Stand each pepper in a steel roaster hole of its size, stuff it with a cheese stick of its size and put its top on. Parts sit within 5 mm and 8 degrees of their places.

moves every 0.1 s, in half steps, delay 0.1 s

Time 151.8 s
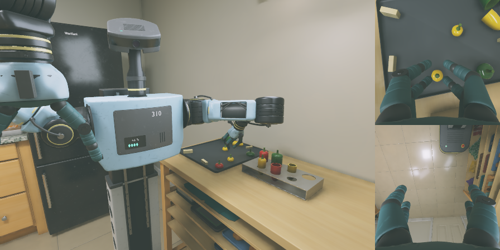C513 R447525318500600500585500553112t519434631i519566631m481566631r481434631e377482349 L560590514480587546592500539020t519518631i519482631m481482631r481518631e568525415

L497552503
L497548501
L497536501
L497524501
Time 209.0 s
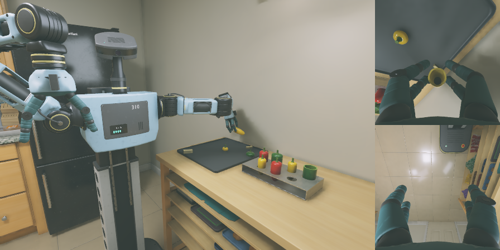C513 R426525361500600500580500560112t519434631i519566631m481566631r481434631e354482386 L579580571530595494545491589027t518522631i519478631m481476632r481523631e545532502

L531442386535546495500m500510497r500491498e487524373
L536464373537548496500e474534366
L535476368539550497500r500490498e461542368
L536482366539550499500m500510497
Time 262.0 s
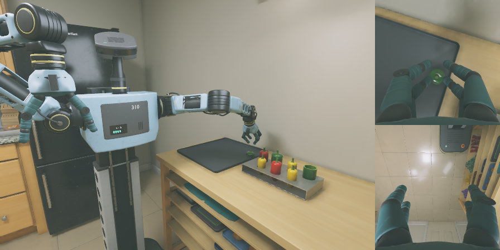C513 R426525361500600500580500560112t519434631i519566631m481566631r481434631e354482386 L598589533530587540580500440020t518518631i519482631m481482631r481518631e532521456

L497518501
L496536501
L496548501
L496552501
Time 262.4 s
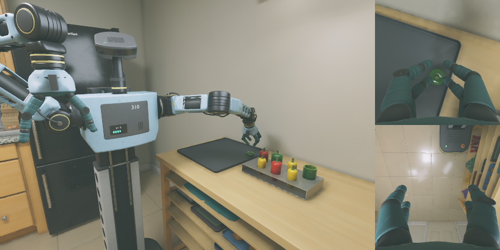C513 R426525361500600500580500560112t519434631i519566631m481566631r481434631e354482386 L598593533530587540580500440020t518518631i519482631m481482631r481518631e532523456

L496546501
L497534501
L497524501
hold
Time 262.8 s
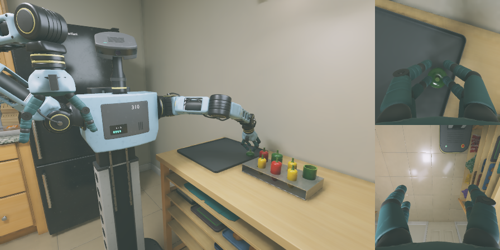C513 R426525361500600500580500560112t519434631i519566631m481566631r481434631e354482386 L597601533530587540580500440020t518518631i519482631m481482631r481518631e533526457

L497504501500500500500
L497500501
Lt500495500i500506500m500505500r500495500
hold
Lt500495500i500506500m500505500r500495500
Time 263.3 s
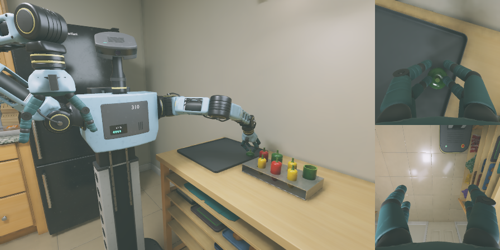C513 R426525361500600500580500560112t519434631i519566631m481566631r481434631e354482386 L597602533530587540580500440018t518517631i519483631m481482631r481518631e534527457

Lt500495500i500506500m500505500r500495500
Lt500495500i500506500m500505500r500495500
Lt500495500i500506500m500505500r500495500
Lt500495500i500506500m500505500r500495500
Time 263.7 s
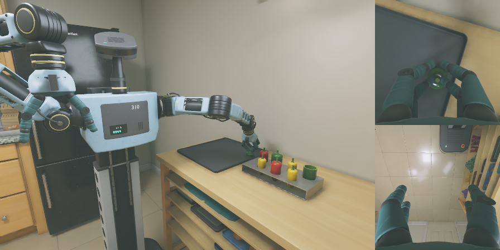C513 R426525361500600500580500560112t519434631i519566631m481566631r481434631e354482386 L597602533530587540580500440004t518511631i519490631m481488631r481512631e534527457

Lt500499499i500502499m500502499r500498499
Lt500497498i500506497m500507497r500493497
Lt500497498
Lm500507497r500493497
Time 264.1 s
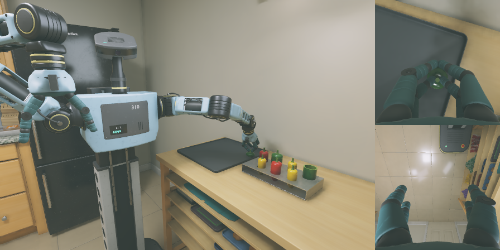C513 R426525361500600500580500560112t519434631i519566631m481566631r481434631e354482386 L597602533530587540580500440000t518508631i519494631m481490631r481510631e534527457

Lt500498499i500503498m500505498r500495498
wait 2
L497488501
L497474501
L498452499500502500500
L502434494500504500500
